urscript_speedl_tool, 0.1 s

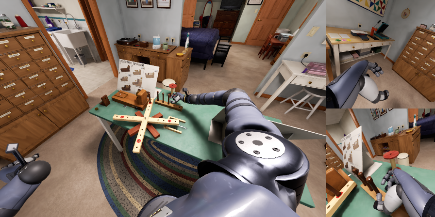R 59 594 693, -82 57 2, 3 0 100, 15, tips 17 26 107, 17 68 108, 6 44 74, -10 40 66, -21 39 60. L -607 503 179, -48 57 66, 81 0 59, 49, tips 15 -15 124, 24 -78 126, 6 -78 125, -10 -40 66, -21 -39 59. Base. Head -36 45. Camera 662, 0 71 71, 100 0 0

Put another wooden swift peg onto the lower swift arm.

speedl(in_tool([0.003, 0.006, 0.091, 0.00, 0.00, 0.00]), a=5) # right
rq_move(216) # right
set_thumb([0.000, 0.000, 0.000]) # right
set_index([0.000, 0.000, 0.000]) # right
set_middle([0.000, 0.000, 0.000]) # right
set_ring([0.000, 0.000, 0.000]) # right
set_little([0.000, 0.000, 0.000]) # right
speedl(in_tool([0.000, 0.000, 0.000, 0.00, 0.00, 0.00]), a=5) # left
rq_move(126) # left
set_thumb([0.000, 0.000, 0.000]) # left
set_index([0.000, 0.000, 0.000]) # left
set_middle([0.000, 0.000, 0.000]) # left
set_ring([0.000, 0.000, 0.000]) # left
set_little([0.000, 0.000, 0.000]) # left
set_base([0.000, 0.000, 0.00])
set_head([0.00, 0.00])
